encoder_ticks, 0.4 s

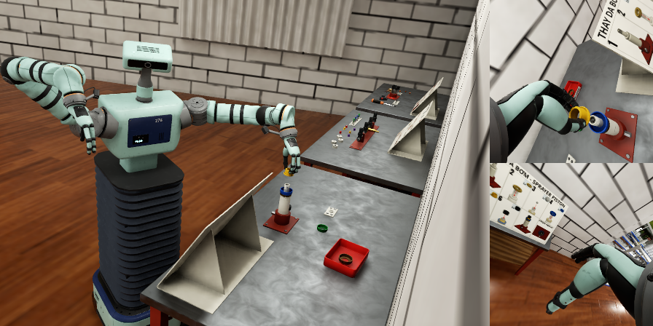R joints 26 134 2 113 140 -70 49, 420 -337 352, 0 0 -100, 100 0 0, 81, tips 13 -10 103, 18 89 104, 3 90 105. L joints 77 71 -44 86 101 -89 51, 615 321 231, 0 0 -100, -99 12 0, 22, tips 13 -19 105, 18 -53 105, 4 -54 106. Torso joints 230. Base. Camera 1616 -657 850, -72 56 -40, 57 81 10
2348,3576,2076,3330,3642,1257,2607,81,13,-10,103,18,89,104,3,90,105,2926,2854,1547,3021,3200,1030,2625,22,13,-19,105,18,-53,105,4,-54,106,230,0,0,2048

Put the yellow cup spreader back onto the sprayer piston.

2348,3576,2077,3330,3642,1257,2607,81,13,-10,103,18,89,104,3,90,105,2913,2852,1547,3026,3188,1044,2624,7,13,-32,102,17,-45,103,4,-48,104,230,0,0,2048
